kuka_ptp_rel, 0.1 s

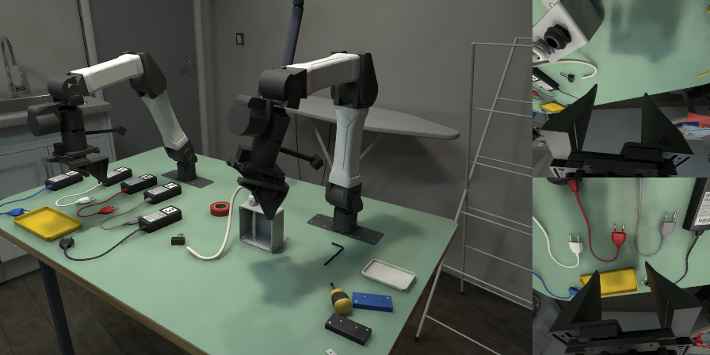R joints 1 23 77 79 90 -1, 396 -296 121, 2 -1 -100, -3 100 -1, 75. L joints 9 -3 97 69 80 -26, 343 244 164, 25 -22 -94, 60 80 -2, 75. Camera 958 691 540, -75 -54 -38, -59 81 0

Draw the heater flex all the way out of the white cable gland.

L: PTP_REL {A1 0.74, A2 -2.53, A3 1.64, A4 -0.32, A5 -2.66, A6 -3.60}
